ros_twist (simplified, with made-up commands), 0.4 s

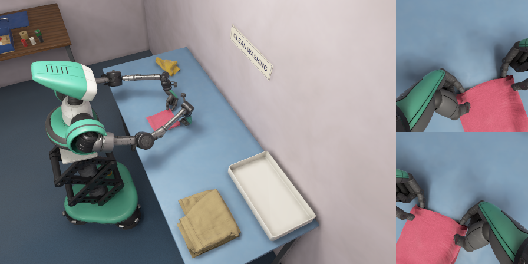R 612 -49 837, -58 35 -73, 80 7 -60, 13, tips 15 27 124, 15 67 125, 7 44 73, -10 41 65, -21 39 59. L 602 78 834, -51 -46 -73, -79 -8 60, 14, tips 15 -27 124, 15 -67 126, 7 -44 72, -10 -40 66, -22 -39 60. Base. Camera 149 -1276 2320, 28 57 -77, 91 -42 2

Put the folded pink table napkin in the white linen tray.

right_twist: {linear: {x: 0.029, y: 0.000, z: 0.010}, angular: {x: 0.01, y: -0.17, z: 0.00}}
right_gripper: {position: 0.013}
right_thumb: {thumb_x: 0.000, thumb_y: 0.000, thumb_z: 0.000}
right_index: {index_x: 0.000, index_y: 0.000, index_z: 0.000}
right_middle: {middle_x: -0.002, middle_y: 0.000, middle_z: 0.004}
right_ring: {ring_x: 0.000, ring_y: 0.000, ring_z: 0.000}
right_little: {little_x: 0.000, little_y: 0.000, little_z: 0.000}
left_twist: {linear: {x: 0.030, y: 0.002, z: 0.009}, angular: {x: 0.02, y: -0.18, z: 0.01}}
left_gripper: {position: 0.014}
left_thumb: {thumb_x: 0.000, thumb_y: 0.000, thumb_z: 0.000}
left_index: {index_x: 0.000, index_y: 0.000, index_z: 0.000}
left_middle: {middle_x: 0.000, middle_y: 0.000, middle_z: 0.003}
left_ring: {ring_x: 0.000, ring_y: 0.000, ring_z: 0.000}
left_little: {little_x: 0.000, little_y: 0.000, little_z: 0.000}
cmd_vel: {linear: {x: 0.000, y: 0.000}, angular: {z: 0.000}}
